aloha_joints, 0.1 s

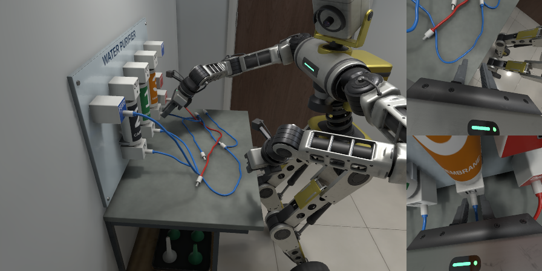R joints 65 24 -66 89 -151 85 64, 609 -117 88, 64 -10 -76, -16 -99 0, 27. L joints 56 90 -64 126 -69 60 -51, 338 254 96, 11 -55 -83, -98 -20 0, 30. Torso joints 351. Base. Camera 556 849 616, -9 -83 -55, -100 10 1
[0.975, 1.567, -1.108, 2.191, -1.200, 1.048, -0.891, 0.27, 1.132, 0.412, -1.143, 1.549, -2.632, 1.479, 1.123, 0.25, 0.351, 0.000, 0.000, 0.000]

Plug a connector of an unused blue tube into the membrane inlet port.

[0.975, 1.568, -1.108, 2.191, -1.200, 1.048, -0.891, 0.27, 1.130, 0.413, -1.144, 1.558, -2.634, 1.485, 1.128, 0.26, 0.351, 0.000, 0.000, 0.000]
